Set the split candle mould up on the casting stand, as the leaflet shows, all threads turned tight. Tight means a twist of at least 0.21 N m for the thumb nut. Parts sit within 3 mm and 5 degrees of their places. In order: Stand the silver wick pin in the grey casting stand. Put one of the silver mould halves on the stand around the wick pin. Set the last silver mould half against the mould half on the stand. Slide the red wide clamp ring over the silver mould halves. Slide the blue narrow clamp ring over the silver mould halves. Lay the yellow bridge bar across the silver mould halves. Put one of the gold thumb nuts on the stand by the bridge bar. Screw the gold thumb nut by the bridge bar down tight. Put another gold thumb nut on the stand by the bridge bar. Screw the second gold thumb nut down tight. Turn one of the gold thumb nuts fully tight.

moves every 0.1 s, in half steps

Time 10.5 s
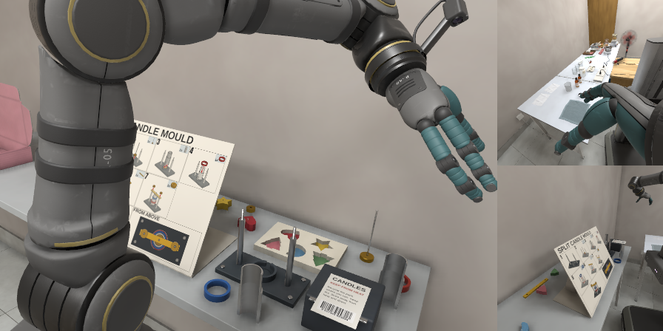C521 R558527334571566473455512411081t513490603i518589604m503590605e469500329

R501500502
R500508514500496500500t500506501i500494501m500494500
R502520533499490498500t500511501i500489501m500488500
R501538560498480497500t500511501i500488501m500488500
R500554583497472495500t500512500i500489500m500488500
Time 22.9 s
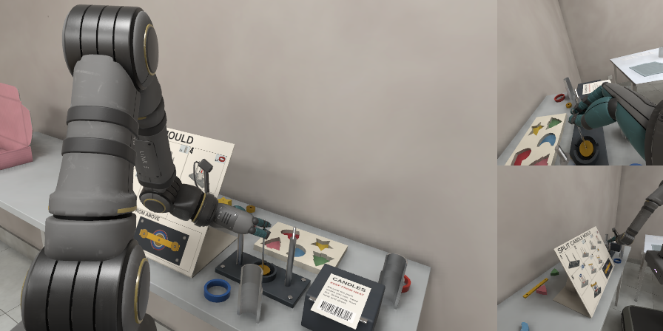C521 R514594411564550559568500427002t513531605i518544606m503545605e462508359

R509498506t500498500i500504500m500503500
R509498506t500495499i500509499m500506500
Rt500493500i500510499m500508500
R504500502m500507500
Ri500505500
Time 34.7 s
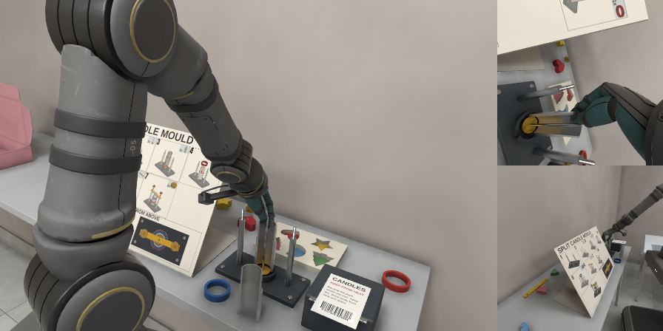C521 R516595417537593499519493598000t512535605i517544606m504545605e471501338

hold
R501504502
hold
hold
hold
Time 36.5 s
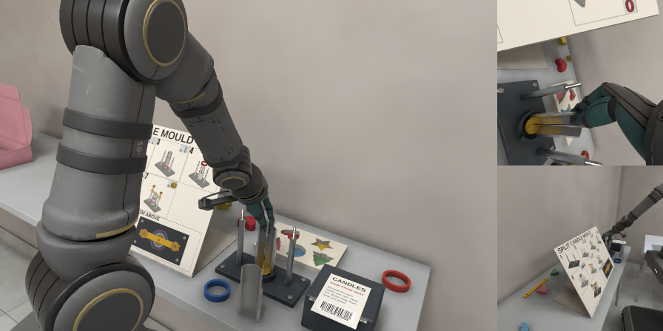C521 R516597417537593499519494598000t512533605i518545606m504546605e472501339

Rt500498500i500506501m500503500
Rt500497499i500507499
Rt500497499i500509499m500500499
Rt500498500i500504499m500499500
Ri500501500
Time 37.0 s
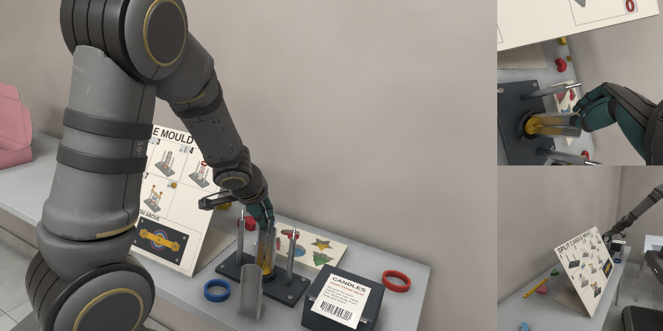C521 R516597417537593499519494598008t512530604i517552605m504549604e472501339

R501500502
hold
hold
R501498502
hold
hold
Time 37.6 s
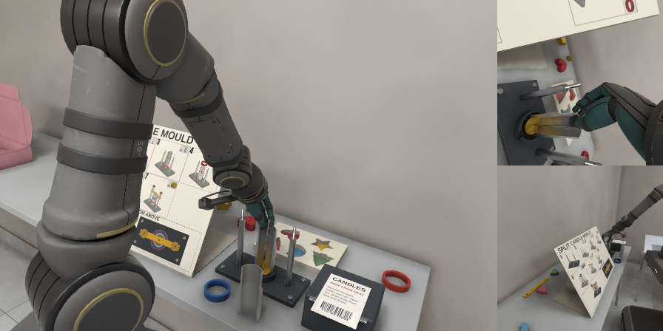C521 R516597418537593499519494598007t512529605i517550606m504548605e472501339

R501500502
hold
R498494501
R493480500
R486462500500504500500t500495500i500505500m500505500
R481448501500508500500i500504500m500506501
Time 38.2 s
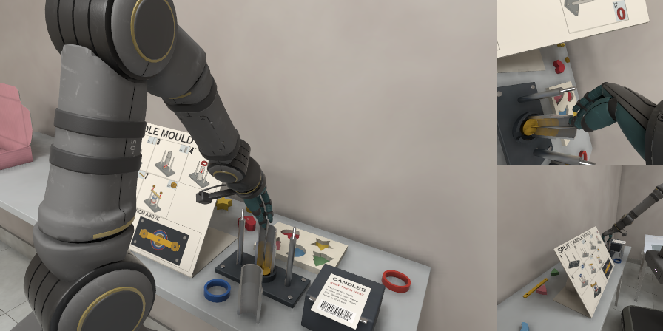C521 R515593418537593499520494598011t512528605i517552606m504550605e470501338

R480446499498518501500t501496500
R482454496498528501500m500503500
R486466488497538502500
R492474479497544502500
R496476471497546502500
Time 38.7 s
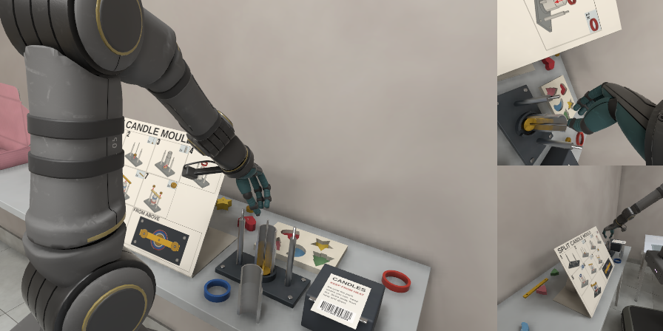C521 R511585415535593488543495590017t513525605i517554606m504554605e464500333

R500480468498548501500
R500484466498546501500
R503488466498546501500
R503490463496546501500
R504492465496546501500
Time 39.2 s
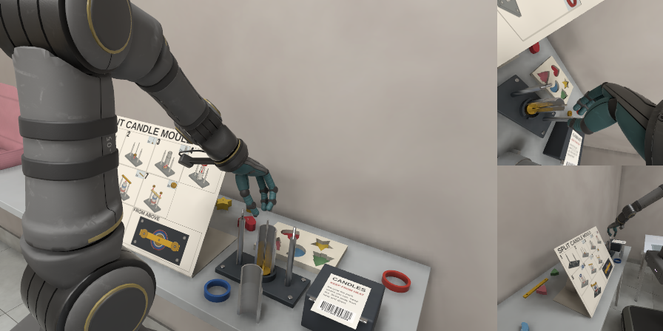C521 R511581407528593476571497570017t513525605i517554606m504554605e462500331

R503494463496548501500
R506496464498548501500
R505498462498546501500
R506500464498546501500
R506504464497546502500
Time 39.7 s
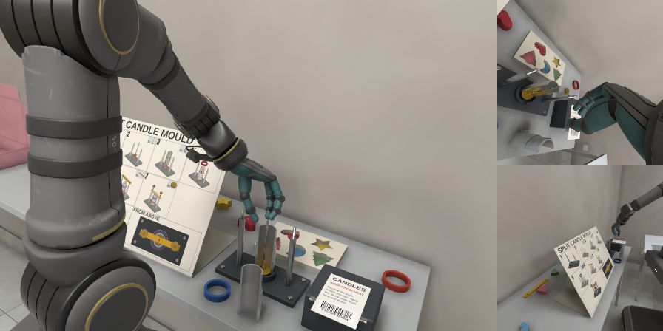C521 R512581398517593467591498541017t513525605i517554606m504554605e463500333

R506508464496546501500
R507512465496546501500
R507518468497544500500
R506524474498538501500
R502528479498530501500
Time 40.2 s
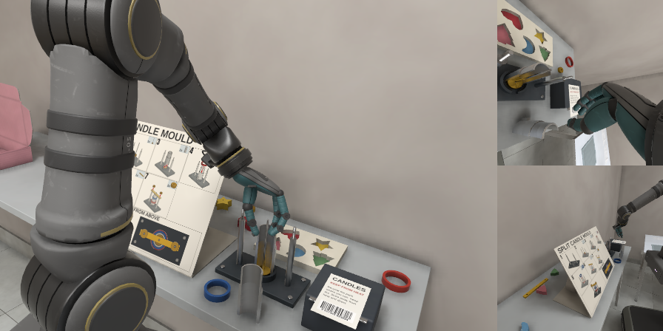C521 R512584391504592462599500510017t513525605i517554606m504554605e467501337

R502524486498518501500
hold
R502506499
hold
hold
hold
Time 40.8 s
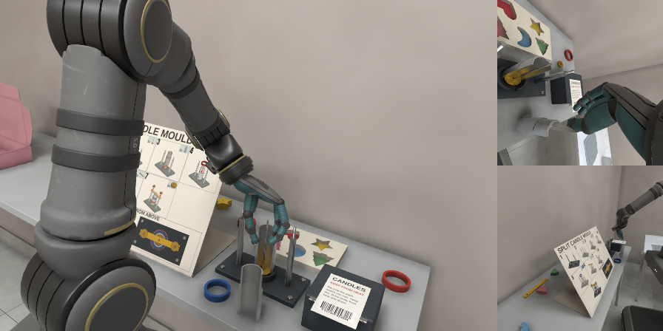C521 R512587390502592461600500505017t513525605i517554606m504554605e469501340

R501516494
R502532489500502500500
R502548482
R502552479
R503548480
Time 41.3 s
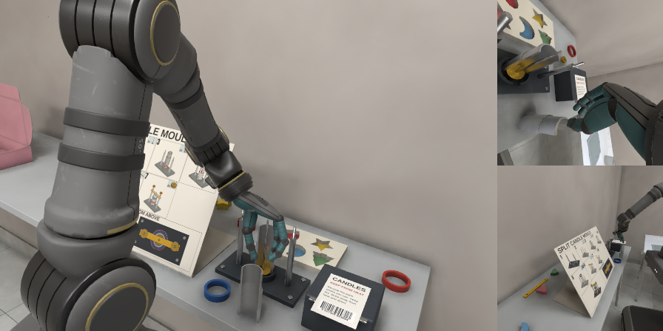C521 R512595387502592461600500504017t513525605i517554606m504554605e471502341

R503540483
R502532486
R502524489
R501514494
R500506497
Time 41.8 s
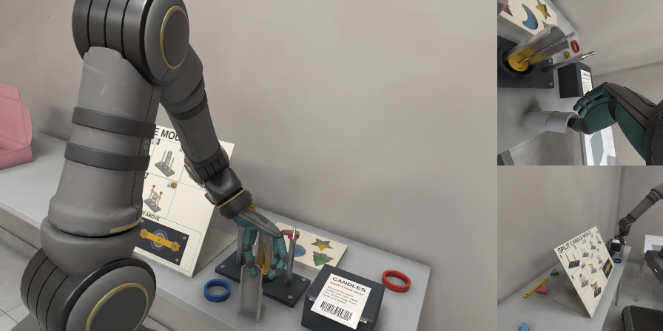C521 R513601384502592461600500504017t513525605i517554606m504554605e473502343

R500502500
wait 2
Rt500506499i500493499m499495500
hold
Rt500506500i500494500m500495500
Rt500504500i500495500m500495500
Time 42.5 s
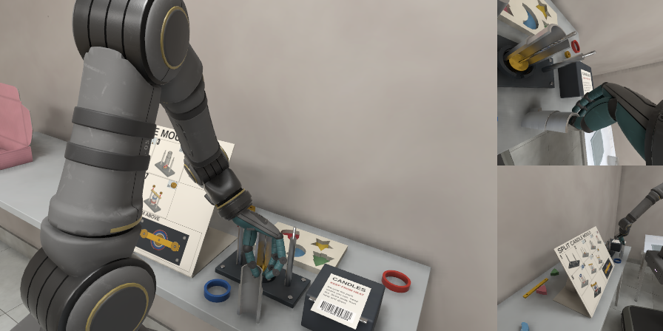C521 R513601384502592461600500504006t513530604i517548605m503550605e473502344

Rt500503500i500495500m500495500
Rt500504500i500495500m500495500
Rt500504500i500496500m500495500
Rt500502500i500498499m500500499
Rt501506498i500495498m500499499
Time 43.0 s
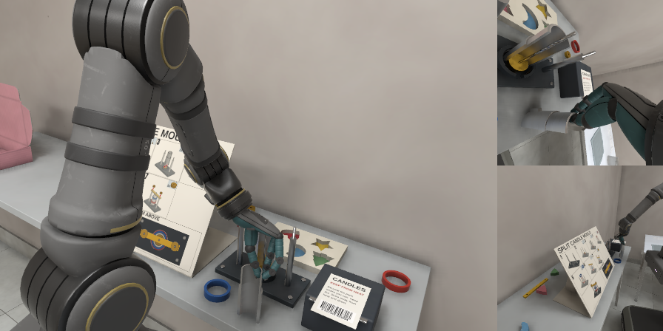C521 R513601384502592461600500504000t513533605i518544606m503544606e473502343

Rt501511495i499492496m500498498
Rt501512495
Rt501512495i499491496m501496498
hold
Rt502511496i500490497
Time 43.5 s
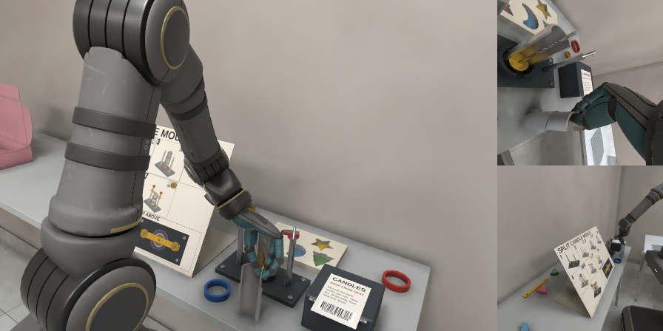C521 R513601384502592461600500504000t513534604i517544605m504544604e473502344

Rm500497499
hold
R501494502
R501486502
R503476500
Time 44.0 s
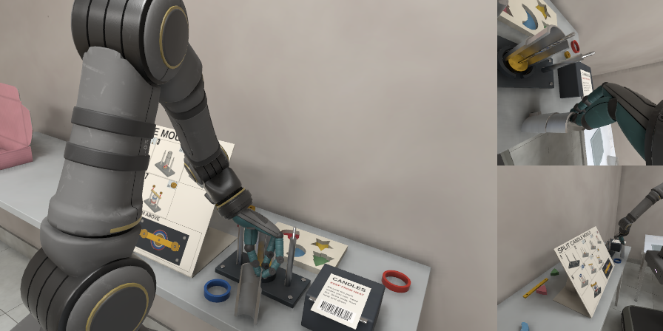C521 R513600384502592461600500504000t513534604i519542606m504543604e472502343

R502468499
R500472500
R500482500
hold
hold
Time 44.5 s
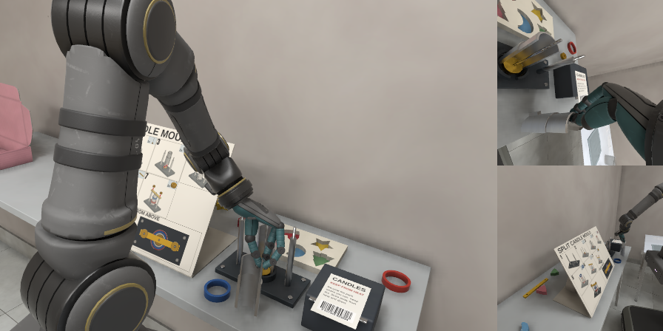C521 R513595384502592461600500504000t513534604i519542606m504543605e470501340

hold
R503496508501494502500
R505494514501484502500
R507494517500472503500t503512495i498492496
R505496514498462504500
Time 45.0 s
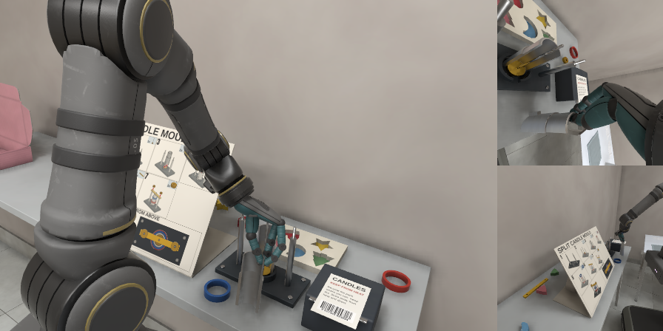C521 R513595386504592461599501512000t513534604i519542606m504543605e469501339

R504496512496456505500
R504496512497454507500
R504494512496454508500
R504494512494454509500
R504494512493454510500
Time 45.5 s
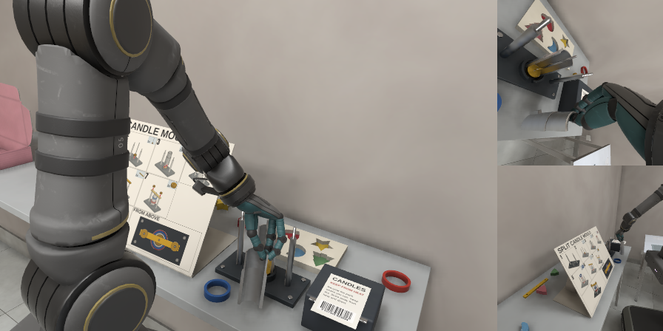C521 R514594388513591461590506544000t513534604i518543605m504543604e465500334

R503496510494454512500
R501496512492456513500
R502496513493456515500
R502494513493456515500
R502494513494456516500
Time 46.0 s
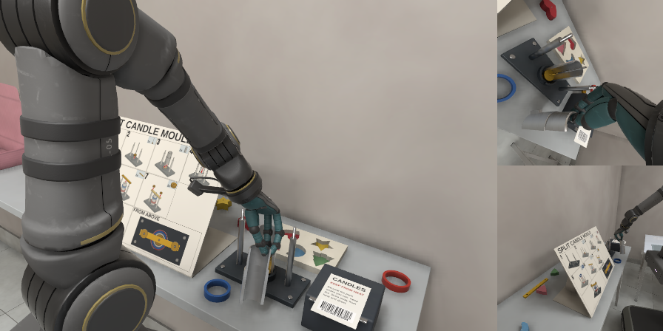C521 R514593391517591461569517570000t513534604i518543605m504543604e463500331

R501494512494456516500
R502494513494456516500
R501496512496454518500
R501496512497454517500
R501494512498456518500
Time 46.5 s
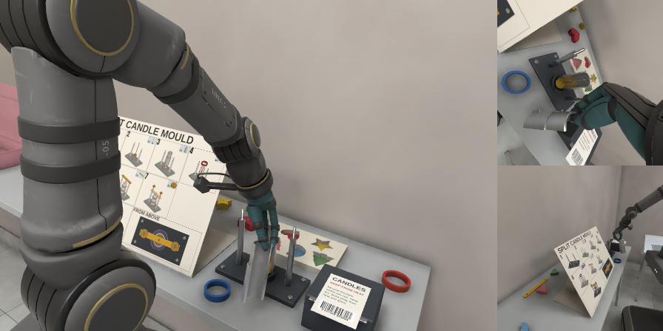C521 R514592393518592464540527588000t514534604i518543605m504543604e464500330

R501494512500456517500
R501494512502456516500
R500494510504454517500
R498494511506454515500
R498494511508454514500
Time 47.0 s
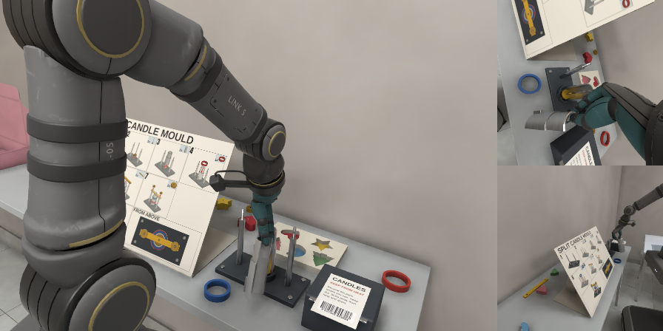C521 R514591396517594471506528596000t514534604i518543605m504543604e466500331

R498494511509454513500
R498494511511454512500
R499494508513454511500
R499494508516456508500
R496496508517456507500
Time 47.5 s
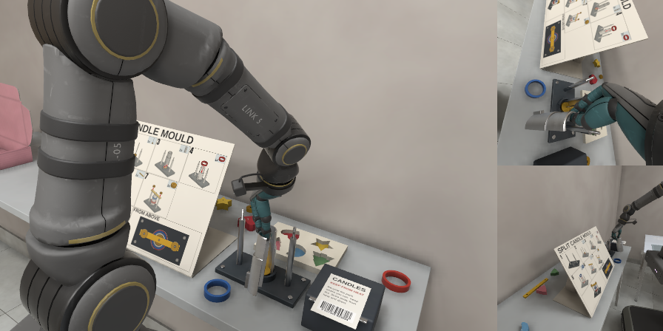C521 R514590398516598485471519594000t514534604i518543605m504543604e469500333

R496496508517456507500t503512496i498490496
R496496508516456506500
R496494508517456503500
R496494508518456502500
R496496508518454502500
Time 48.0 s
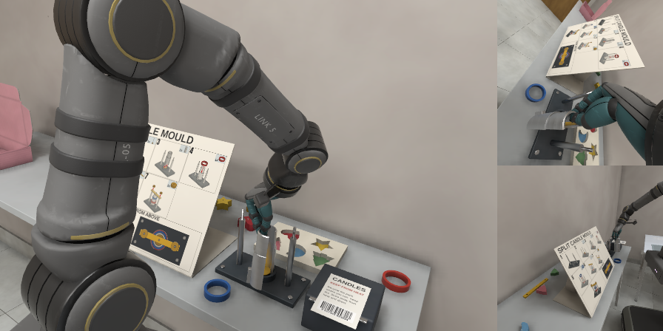C521 R512589400515599503441506581000t514534604i517543606m504543604e472501336

R497496507517454500500
R495498506514454500500
R495496506516456498500m500499500
R493496507514456500500
R496494508514456500500e525508511
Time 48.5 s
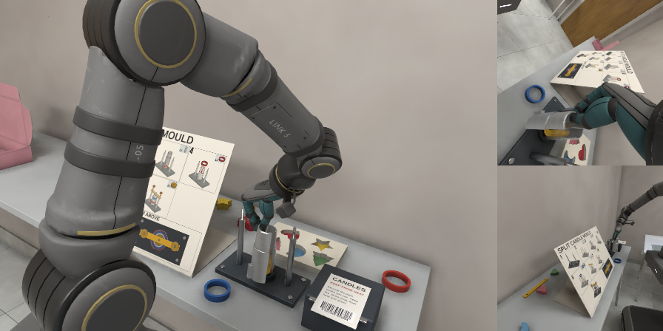C521 R511588402511597520418497557000t514534604i517543606m504543605e477502339

R495496506512454499500
R495496506510454497500
R494496509509454499500
R494496509507454500500
R494496509506456501500
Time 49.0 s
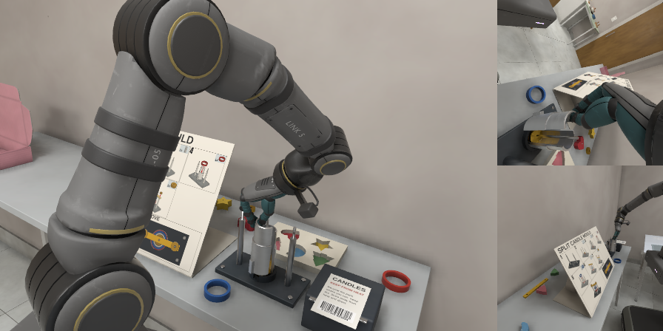C521 R509587404503595530403495525000t514534604i517544606m504543605e482504343

R491496509504464499500
R488496511502474499500
R489496508500486500500
hold
R500498500500498500500
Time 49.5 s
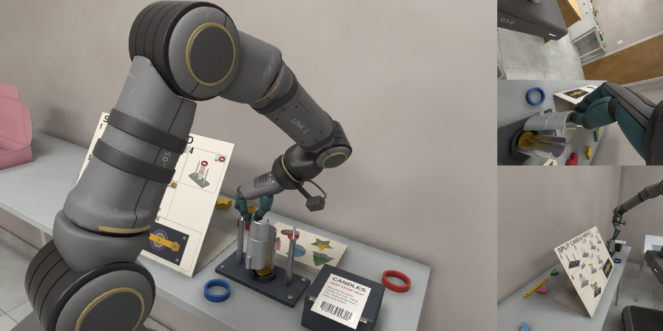C521 R507587406497595532400495507000t514534604i517544606m504543605e484506346

hold
Rt502512496
R501500502
R503504505497492500500
R505510511493486497500
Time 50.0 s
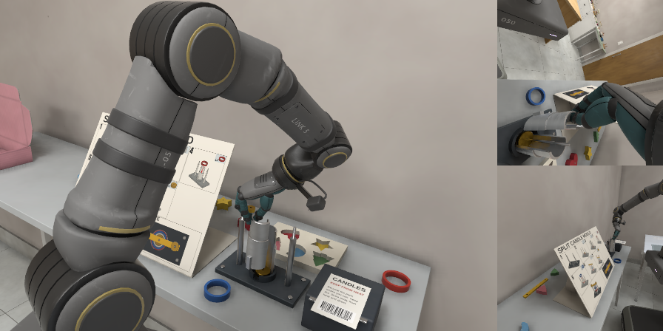C521 R507587406497595532400495505000t513534604i517544606m504543605e485506346

R509516516490478497500
R512522521489478495500
R515526524493482497500
R515528524
R510520517
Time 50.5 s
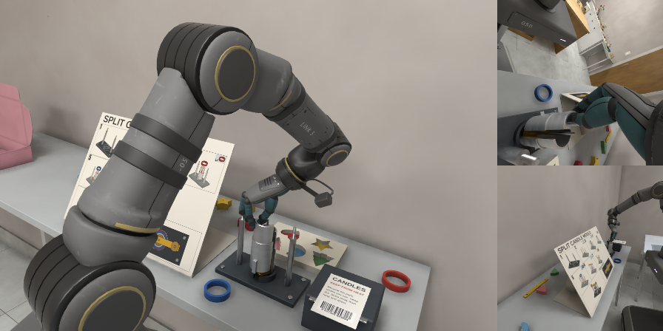C521 R510592410495597526400497492000t513534604i517544606m504543605e490511353

R504510509
hold
hold
hold
R503500505498500497500
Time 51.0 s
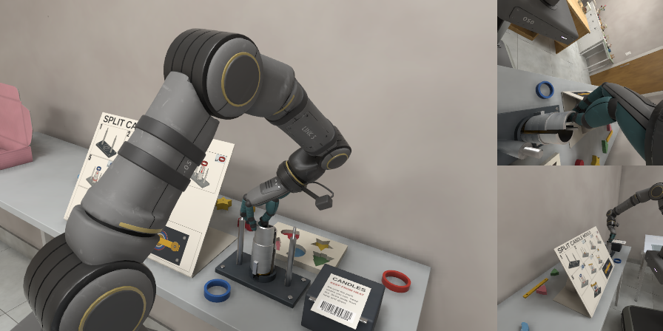C521 R510593411495596526400497492000t513534604i517544606m504543605e491512354

R506502508497502495500
R506502508
R503500505
hold
hold
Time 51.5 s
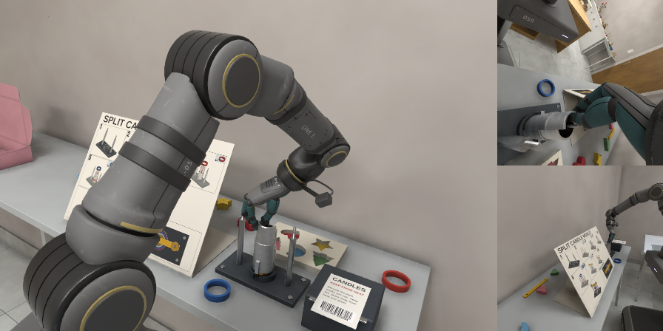C521 R511593412497597524400499493000t513534604i517544606m504543605e491513355

hold
R500504500
R502508499499500498500
R502512499t501511495
R500510500
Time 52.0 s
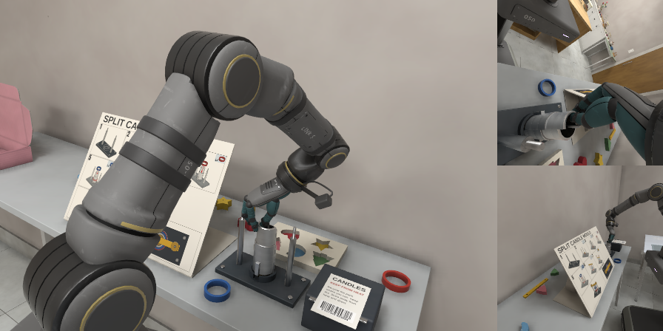C521 R511595412498597524400500493000t513534604i517544606m504543605e491513355

R500506500
hold
R500500500
hold
hold
